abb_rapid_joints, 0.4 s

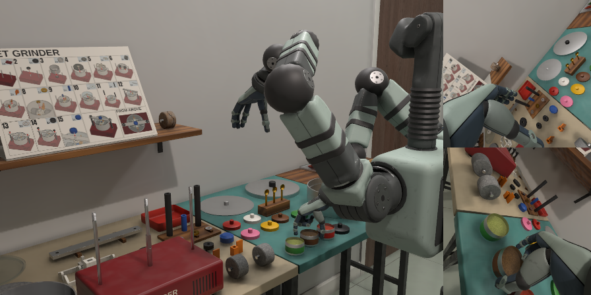R joints 139 -11 56 134 39 24 18, 340 48 33, 0 0 -100, 87 49 0, 43, tips 13 2 104, 13 77 105, 5 37 62, -8 34 55. L joints 170 40 64 107 84 -31 -28, 402 212 369, 0 0 -100, -100 0 0, 81, tips 13 10 103, 18 -89 104, 3 -89 105, -11 -90 102. Torso joints 628. Base. Camera -404 984 573, 75 -62 -23, -64 -77 -2
T_ROB_R: MoveAbsJ [139.3,-11.2,56.1,133.9,39.0,24.0,17.9], vmax, fine, tool0;
T_ROB_R: g_MoveTo 42.5;
T_ROB_R: Set_thumb [12.9,1.9,104.3];
T_ROB_R: Set_index [12.8,77.3,105.4];
T_ROB_R: Set_middle [5.4,36.8,62.0];
T_ROB_R: Set_ring [-8.2,33.7,55.2];
T_ROB_L: MoveAbsJ [169.9,39.7,63.7,107.4,83.8,-31.2,-28.3], vmax, fine, tool0;
T_ROB_L: g_MoveTo 80.6;
T_ROB_L: Set_thumb [12.6,10.3,103.3];
T_ROB_L: Set_index [17.7,-89.0,104.3];
T_ROB_L: Set_middle [3.3,-89.5,105.3];
T_ROB_L: Set_ring [-10.6,-90.1,102.1];
Set_torso [628.3];
Set_base [0.0,0.0,0.0];

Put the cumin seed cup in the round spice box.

T_ROB_R: MoveAbsJ [138.9,-11.6,55.8,134.0,39.0,24.6,18.1], vmax, fine, tool0;
T_ROB_R: g_MoveTo 36.0;
T_ROB_R: Set_thumb [12.8,6.9,104.4];
T_ROB_R: Set_index [12.8,72.3,105.4];
T_ROB_R: Set_middle [5.4,37.0,62.0];
T_ROB_R: Set_ring [-8.2,33.7,54.9];
